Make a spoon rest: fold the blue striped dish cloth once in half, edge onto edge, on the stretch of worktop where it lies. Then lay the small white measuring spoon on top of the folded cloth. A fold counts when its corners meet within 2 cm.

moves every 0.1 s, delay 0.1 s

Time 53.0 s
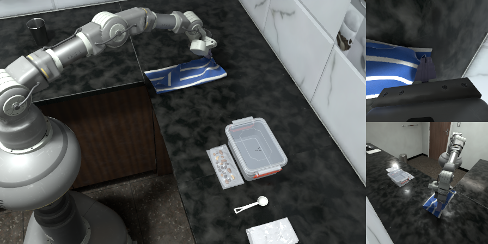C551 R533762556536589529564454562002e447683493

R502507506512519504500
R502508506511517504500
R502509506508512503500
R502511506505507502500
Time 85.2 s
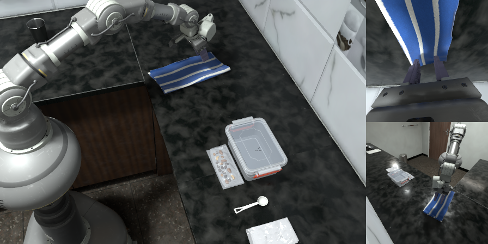C551 R526753545531593518451500587036e447664487

R511485451500502500500
R513485443499502501500
R513486439499502501500
R514488437499502501500
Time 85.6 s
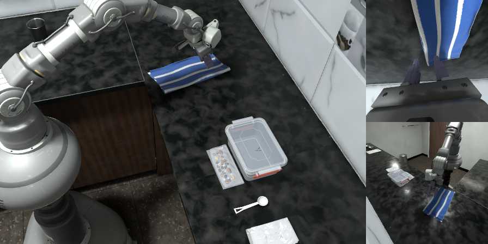C551 R531748525531593517453500588036e450652476

R513491436500502501500
R514494436500502501500
R514497436499502501500
R514498437499502501500
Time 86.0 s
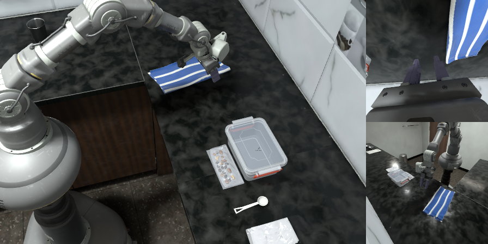C551 R536745502531594516455500589036e453645463

R513499437499502501500
R514499436500502501500
R514500436500502501500
R514500436499502501500
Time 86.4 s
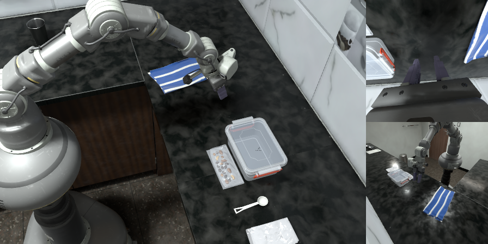C551 R540745480530594515457499590036e456643449

R514500436499502501500
R514500436499502500500
R514500436500503500500
R514500436
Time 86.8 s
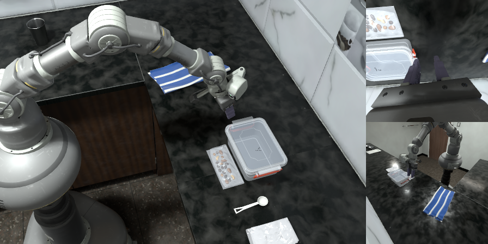C551 R545745457530594513459500591036e458643436

R513499436500502501500
R514500436499502501500
R514499436499502501500
R514500437499502500500
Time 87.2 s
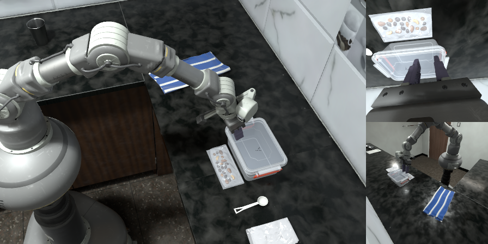C551 R550745435529595512462500592036e460647424

R514500436500502500500
R514502436500503500500
R514505437
R513509440499502500500
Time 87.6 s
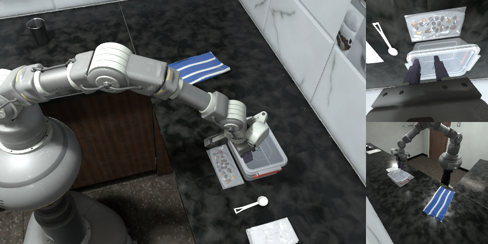C551 R555746413529595512464500593036e462654412

R512513444
R511517449
R510519454
R508517463500500500500
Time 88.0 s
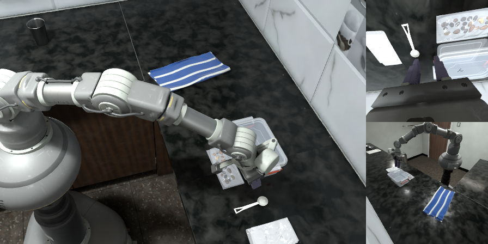C551 R559751394529595511465500594036e465666404

R506513473
R503508485
hold
hold
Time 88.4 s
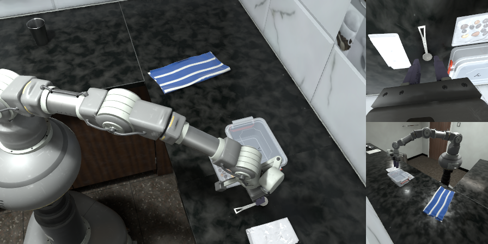C551 R561755387529595511465500594036e465675401

hold
R500509500500501500496
R500519500
R500528500500501500500
R500529500500501500496
